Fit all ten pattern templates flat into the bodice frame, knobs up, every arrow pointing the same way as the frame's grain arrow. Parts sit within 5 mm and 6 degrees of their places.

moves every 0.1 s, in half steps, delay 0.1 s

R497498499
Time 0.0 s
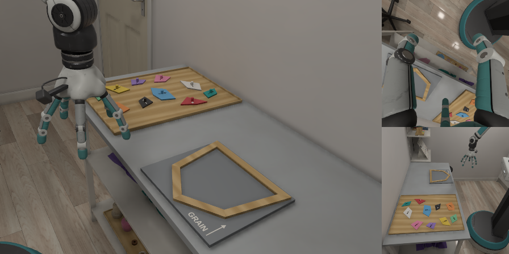C530 R447600416500600500481500598158t500410647i585472647m553573647r447573647l415472647e384459429

B502501502
B509503509
B518505518
B527508526
B534511533
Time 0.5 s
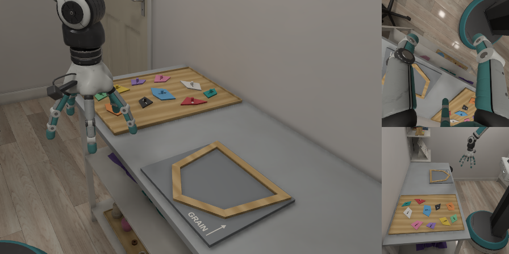C530 R454600425500600500477500597158t500410647i585472647m553573647r447573647l415472647e390459435

B540513540
B545514545
B548516548
B549517550
B549517550
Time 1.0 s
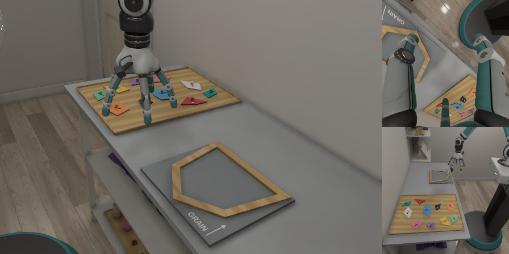C530 R474600456500600500463500593158t500410647i585472647m553573647r447573647l415472647e406459454

B548516548
B544514545
B539512540
B533510533
B526508526
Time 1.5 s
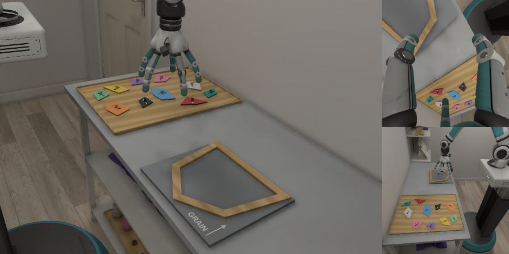C530 R489600494500600500448500585158t500410647i585472647m553573647r447573647l415472647e424459481

B517506518
B508503509
R498498496
hold
hold
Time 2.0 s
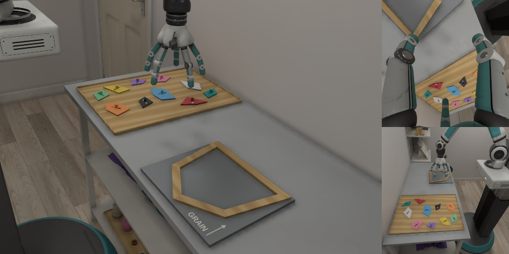C530 R492600504500600500444500583158t500410647i585472647m553573647r447573647l415472647e428459491

hold
hold
hold
hold
R498492513500504500500t500501500i499500500l501500500
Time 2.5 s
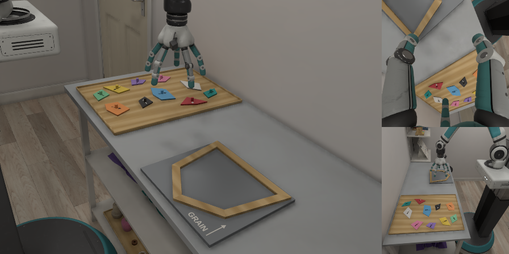C530 R492600504500600500444500583158t500410647i585472647m553573647r447573647l415472647e429459491

R496484531500508500500t500504500i496501500m498497500r502497500l504501500
R493470560500514500500t500507500i493502500m496494500r504494500l507502500
R490462583500520500500t500510500i491503500m494492500r506492500l509503500
R489464599500526500500t500510500i490503500m494491500r506491500l510503500
R489474603502530499500t500509500i490504500m494491500r506491500l510504500
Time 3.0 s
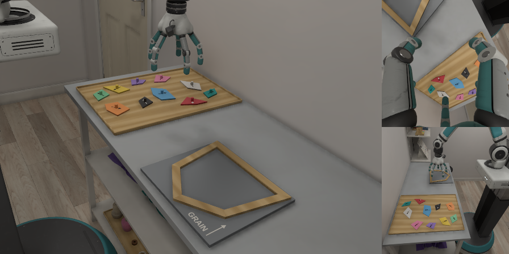C530 R491594518500600499455500589146t500419647i577475647m548566647r452566647l423475647e425458495

R490486605502532499500t500506500i490504500m494491500r506491500l510504500
R488494606500532500500t500505500i490504500m493491500r507491500l510504500
R488498606501532502500t500505500i490503500m493491500r507491500l510503500
R488498606503532501500t500506500i490503500m493491500r507491500l510503500
R490498605502532499500t500508500i489503500m494491500r506491500l511503500
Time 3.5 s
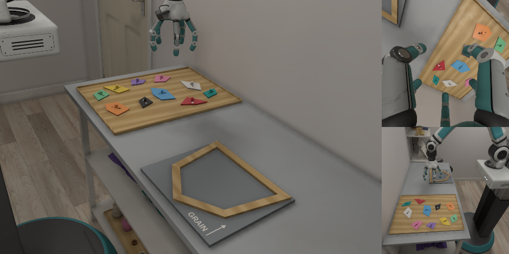C530 R488591547500600499483501599117t500430647i562480647m538552647r462552647l438480647e424460506

R489498603502532499500t500508500i489503500m493491500r507491500l511503500
R490498605502532499500t500509500i489503500m493491500r507491500l511503500
R490500605503530501500t500509500i489504500m493491500r507491500l511504500
R490500605503530501500t500509500i489504500m493490500r507490500l511504500
R489498603502532499500t500509500i489504500m493490500r507490500l511504500
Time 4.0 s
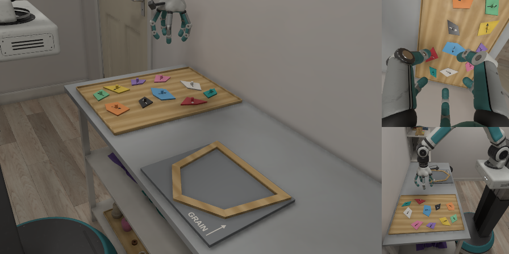C530 R486592576500600499512501599087t500443647i546485647m528539647r472539647l454485647e425467520

R489498603502532499500t500509500i489504500m493490500r507490500l511504500
R490498605502532499500t500510500i488504500m493490500r507490500l512504500
R490498605500532500500t500511500i488504500m493490500r507490500l512504500
R489498603500530500500t500512499i488504499m493490499r507490499l512504499
R491498598503528501500t500512499i488504499m493490499r507490499l512504499
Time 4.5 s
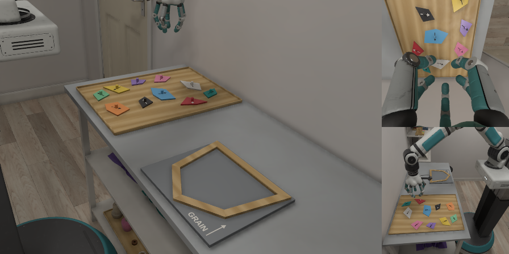C530 R483592608500600499543501590050t500460647i528491647m517523647r483523647l472491647e427481538

R491498591503524501500t500511500i494502500m496495500r504495500l506502500
R494498566502518499500t500511500i495501500m497496500r503496500l505501500
R495498541502510499500t500511500i497501500l503501500
R497496515502504499500t500502499i496501498m498497498r502497498l504501498
Rt500507497i487504494m492489494r508489494l513504494
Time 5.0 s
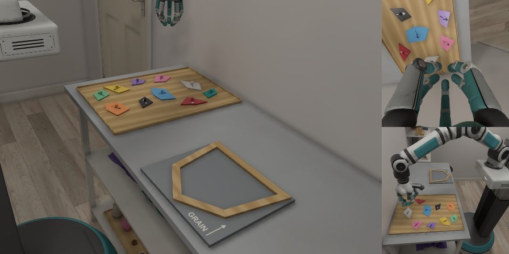C530 R481592624500600499555501583028t500476646i520494647m512517647r488517647l480494647e427492546

Rt500502500i499500500m500499500r500499500l501500500
Rt500503501i502499502m501502502r499502502l498499502
R501498497t500501502i506498503l494498503
Rt500504498i496502497m497496497r503496497l504502497
R498500496t500502500i502500500m501501500r499501500l498500500
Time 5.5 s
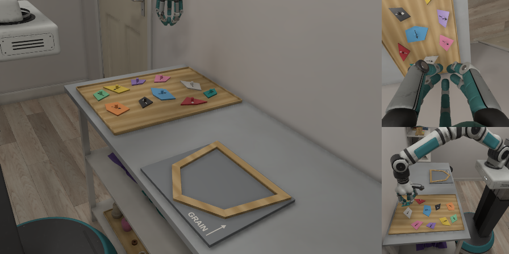C530 R482592624500600500555500583022t500479646i518494646m511515646r489515646l483494646e427492546

R498508496e501514502
R499522498e501530502
R501534497i502499501l498499501e501542502
R500544496e501546502
R500550496e502550504
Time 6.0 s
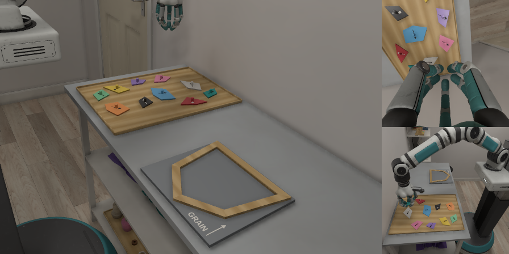C530 R482599624500600500555500583024t500480646i519494646m512516646r488516646l481494646e427499546

R498546496e502548504
R499538498e501544502
R498534496e501542502
R498536496e501544502
R498538496e501546502
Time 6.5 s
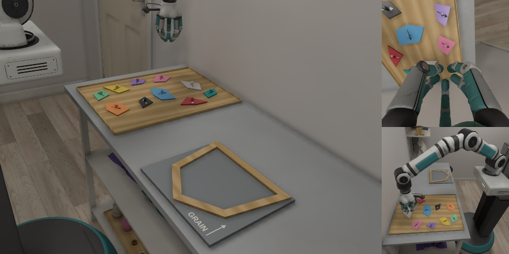C530 R481611624500600500555500583024t500480647i519494646m512516646r488516646l481494646e427510546

R501538497e501546502
R501538497e501546502
R501538497e501544502
R498538496e501542502
R498534496e500540500
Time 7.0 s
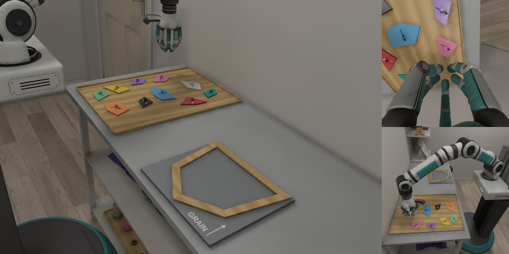C530 R482622624500600500555500583024t500480647i519494646m512516646r488516646l481494646e427521546

R498534496e500544500
R499538498e501546502
R499536498e501544502
R499526498e500538500
R500510496e499524498
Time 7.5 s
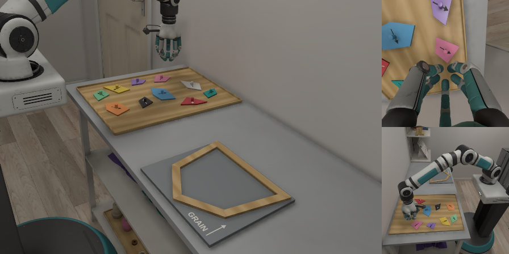C530 R481632624500600500555500583024t500480647i519494646m512516646r488516646l481494646e427531546

hold
hold
R499500498
hold
R499500498
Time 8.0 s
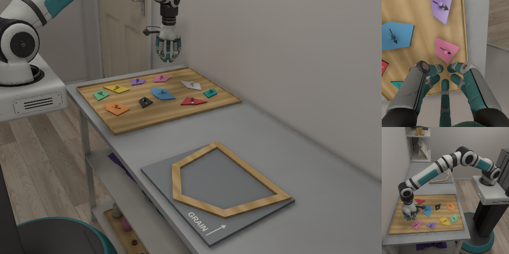C530 R482632624500600500555500583024t500480647i519494646m512516646r488516646l481494646e427532546

R495508496
R487522493
R478542489
R470560486
R473566487
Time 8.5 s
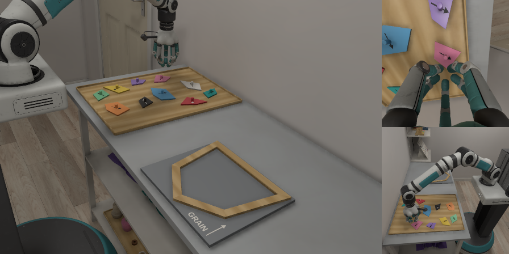C530 R477641623500600500555500583024t500480647i519494646m512516646r488516646l481494646e426533547

R481562490
R490546494
R495526496
R499508498
hold
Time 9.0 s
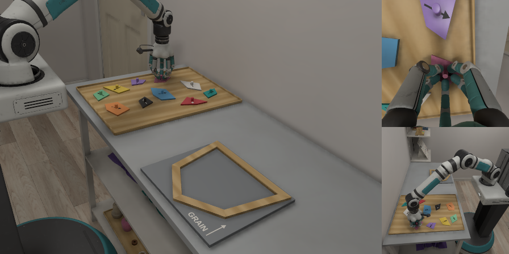C530 R475651622500600500555500583024t500480647i519494646m512516646r488516646l481494646e426536548

hold
hold
hold
R500498496
R499496494
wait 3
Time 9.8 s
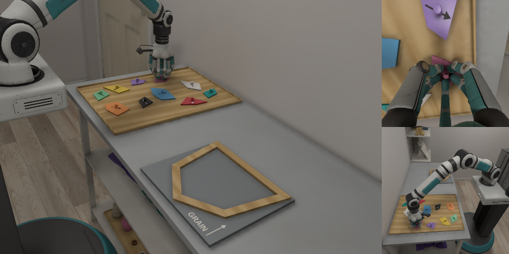C530 R475651621500600500555500583024t500480647i519494646m512516646r488516646l481494646e426536548

R500500500t500502500i499500500m499499500r501499500l501500500
R498500501t500505500i496501500m497497500r503497500l504501500
hold
Rt500505500i496502500m497496500r503496500l504502500
Rt500505500i495502500m497496500r503496500l504502500
Rt500505500m498496500r502496500l504502500
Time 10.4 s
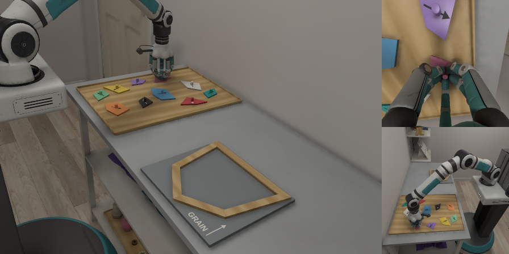C530 R475651622500600500555500583016t500485647i516495646m509513646r491513646l484495646e426536548

Rt500505500i495501500m497496500r503496500l505501500
Rt500500499i495501500m497495500r500499500l505501500
R499490498i495502500m500500499l505501500
R500480496t500503499i498501499m498497499r502497499l502501499
R502460490503502501500t500511495i488504492m492489492r509488492l513504492
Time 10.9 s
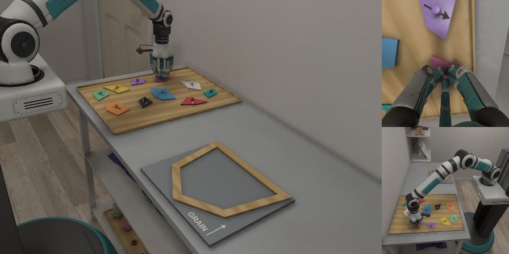C530 R475651622500600500555500583010t500487647i512496648m507510648r492511647l488496648e426536548

R506446481t500518490i477507483m485479484r515480484l523507483
R513446457500506500500t500522485i471509476m481474476r518474476l529509476
R522454431498508501500i472509477r518475477l528509477
R530470412500512500500i473509478l528508478
R533484401500514500500l527508479
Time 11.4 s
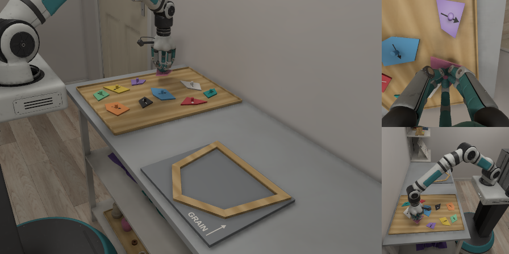C530 R477640613500600500558500581006t500490646i510497646m507509647r493509647l490497646e426525541

R534494394500514500500i473509479
R534496394500516500500
R535498395498516501500
R535498395498516501500
R535498395500514500500
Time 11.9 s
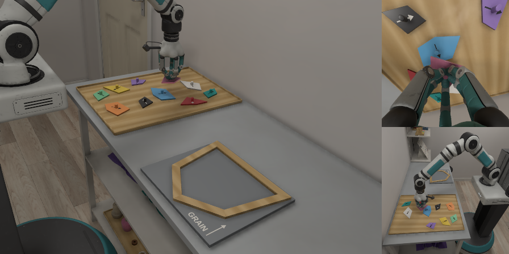C530 R488638584500600500570500571006t500490646i510497646m507509647r493509647l490497646e429513525

R535498395499514498500
R535498395497516499500
R535498395498516501500
R535498395500516500500
R535498395500516500500
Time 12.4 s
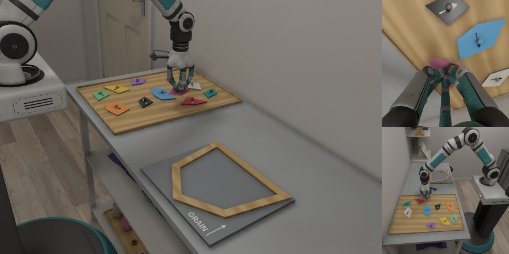C530 R497638556499600500579500561006t500490646i510497646m507509647r494509647l490497646e433508513

R535498395500514500500
R534500394500514500500t500521485i474509480m482475476l526508480
R535498395499516498500
R533498396497516499500
R533498396497516499500
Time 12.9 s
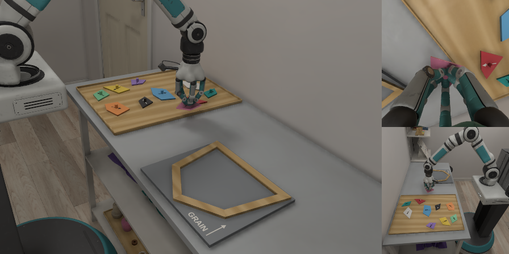C530 R507638529500600501587500549006t500490646i510497646m506509647r493509647l490497646e436507500

R535498395500516500500
R536498397500514500500
R535500395500514500500
R533500396497516499500
R533502396497516499500
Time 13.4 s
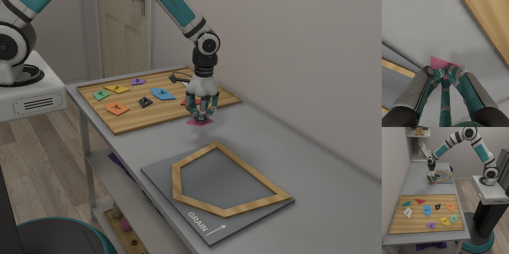C530 R515638504500600501593500538006t500490646i510497646m506509647r493509647l490497646e440508491

R534508398500514500500
R533514401500514500500
R527520411499512498500
R522522427499510498500t500522485i475508481m481475476r517475477l526507481
R513518452
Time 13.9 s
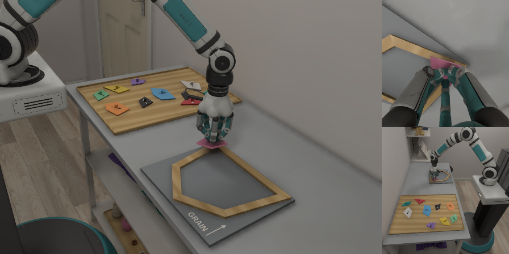C530 R525642475500600501597500524006t500490646i510497646m506509647r493509647l490497646e448515478

R506510477
R501502493
R499500498497502499500
R498498501
R498498501500500500500
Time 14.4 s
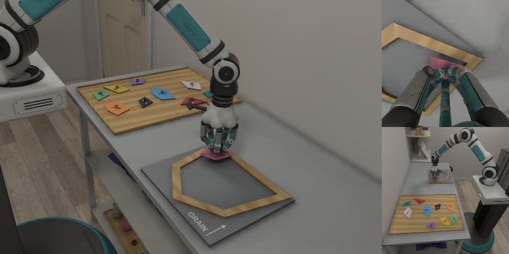C530 R527644470500600500598500522006t500490646i510497646m506509647r493509647l490497646e449516476

hold
R498498501
hold
hold
R496498502
Rt500523484i476508482m481474475r518475476l525507481
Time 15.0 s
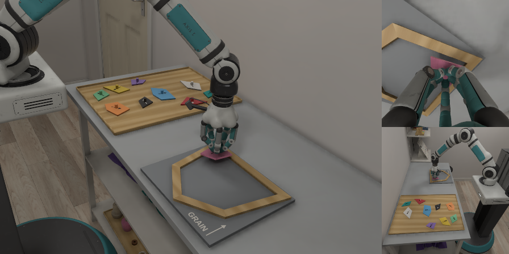C530 R527644471500600500598500522006t500490646i510497646m506509647r493509647l490497646e449516477

hold
R498498501
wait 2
R500504504500506500500
R501512506500508500500
R501516506500506500500
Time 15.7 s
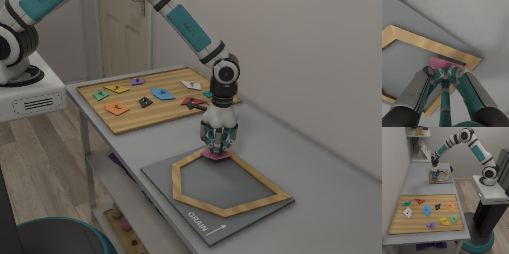C530 R527646472500600500598500519006t500490646i510497646m506509647r493509646l490497646e450517477

R499516503
R497514499
R497510499m481474474l525507482
R497506504
R498502508
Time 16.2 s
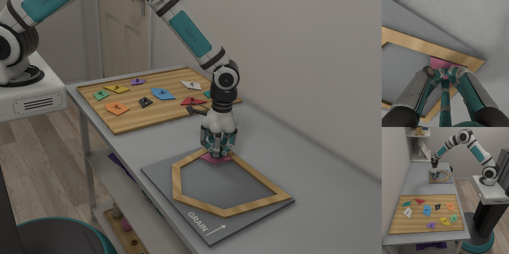C530 R527650472500600500598500518005t500490646i510497646m506509647r493509646l490497646e451519477

Ri477508483
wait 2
R497500499t500512493i488505493m489486489r510486490l513504493
R497502499t500501500i499500500m500499500r500499500l501500500
Rt500499500i501500500m500501500r500501500l499500500
Rr500500499
Rt500499499i500500499m500500499r500500499l500500499
R498498501i501500499m500500499r500500499l499500499
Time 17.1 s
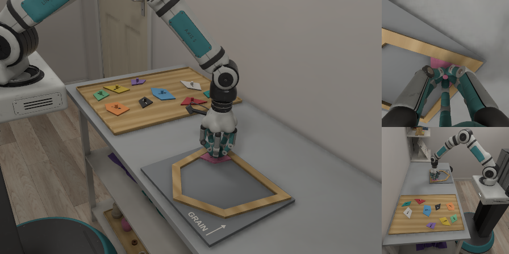C530 R527650473500600500598500518010t500488647i512496647m507511647r492511647l488496647e451519477

R497490499t500495499i505498499m503504499r497504499l496498499
R497476499t500491499i509497499m505507499r495507499l492497499
R493454504t500492500i507498500
R487438514500502500500t500496501m503503501r498503501l496499501
R472432533500506500500
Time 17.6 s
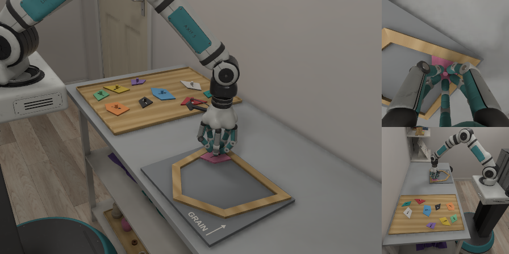C530 R526643474500600500598500518025t500480646i519494646m512517646r488517646l481494646e447514478

R455436551500510500500i500500501
R441452568500512500500
R432470577500514500500
R430486580500514500500
R430494580500516500500
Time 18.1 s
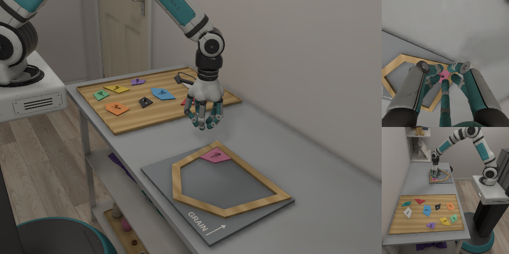C530 R513631490500600500600500507025t500480647i519494647m512517647r488517647l480494647e433502486

R430498580501516502500
R430498580503516501500
R431498580503516501500
R430498578501516502500
R431500580500514500500
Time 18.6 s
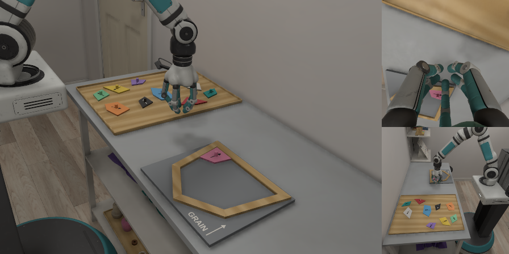C530 R494631512500600500600500493025t500480647i519494647m512517647r488517647l481494647e423497493

R431500580500514500500
R430498578503516501500
R430498578503516501500
R431498580501516502500
R431498580501516502500
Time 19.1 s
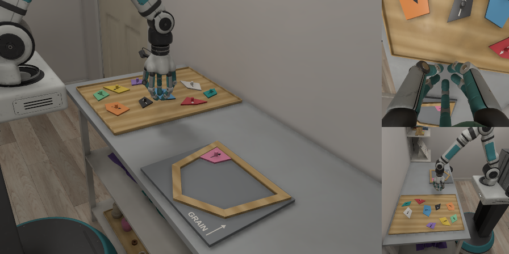C530 R476631533500600500598499478025t500480647i519494647m512517647r488517647l481494647e414494500

R430498578503516501500
R430498578502514499500
R430498578500514500500
R431498580501516502500
R433498579503516501500
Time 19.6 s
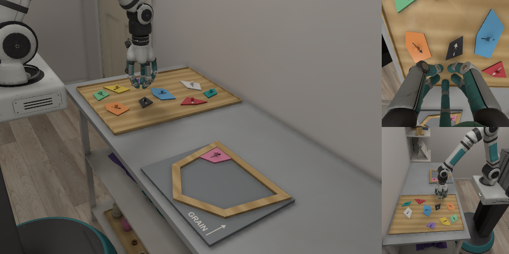C530 R459631553501600499594499466025t500480647i519494647m512517647r488517647l481494647e408493506

R432498577503516501500
R430498578501516502500
R432498577501514502500
R441498568503512501500
R452498555503510501500
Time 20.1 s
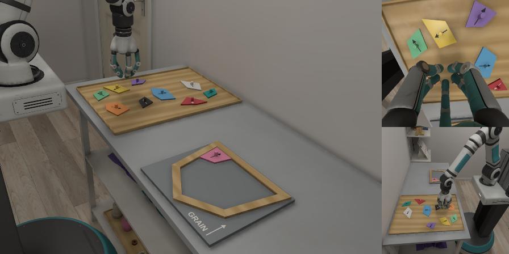C530 R439631576500600499588499452025t500480647i519494647m512517647r488517647l481494647e402495516

R469498532
R485498515501502502500
R495498503
hold
hold
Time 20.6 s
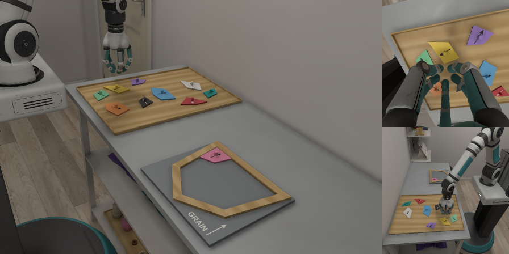C530 R434631583500600500586500449025t500480647i519494647m512517647r488517647l481494647e401496519

hold
hold
R502498495
hold
R500498496
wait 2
R496514502
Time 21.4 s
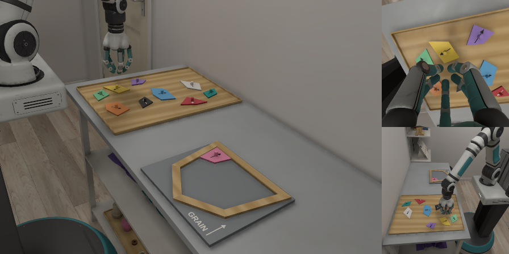C530 R434631583500600500586500449025t500480647i519494647m512517647r488517647l481494647e401496518

R494532510
R490554519
R487566523
R489568517
R493558508
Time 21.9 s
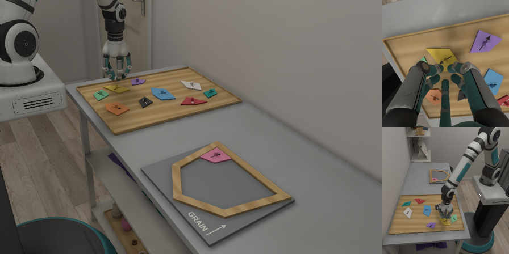C530 R432644587500600500586500449025t500480647i519494647m512517647r488517647l481494647e405503529

R496538502
R499520498
hold
hold
R499498498
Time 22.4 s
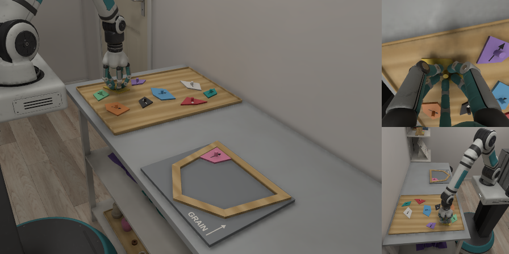C530 R431651588500600500586500449025t500480647i519494647m512517647r488517647l481494647e406506533

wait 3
Rt500504500i496501500m497497500r502497500l504501500
R500498500t500505500i495501500m496495500r503496500l505502500
Rt500505500i495501500r503496500l506502500
Rt500505500i494502500m496495500r503495500l506502500
Rt500505500i494502500m496495500r503495500l506502500
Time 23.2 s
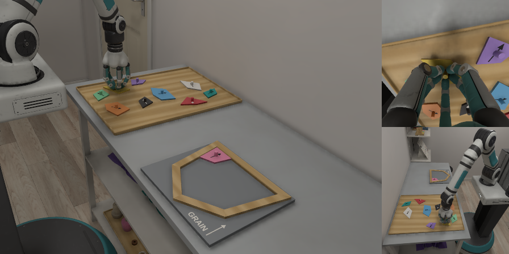C530 R431651588500600500586500449017t500484647i516495647m509513647r490514647l484495647e406506533

Rt500505500i494502500m496495500r503495500l506502500
Rt500506499i494502499m498498499r504495499l503501499
R501498497t500505497i492502496m495493495r505494496l508502495
R501492497t500512492i482506487m488483487r511485488l519506487
R501480497t500519486i473509478m483475478r517477478l528509478
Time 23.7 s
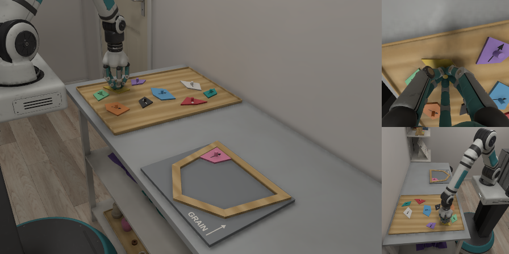C530 R431651588500600500586500449008t500488647i511496648m507510648r493510648l489496648e406506533

R503460494499498498500t500521486i471509476m482474476r518476477l530510477
R507448487499494498500t500520486i472509477
R519446472500484500500m482475477r517477478
R534454457500476500500
R547470443500468500500
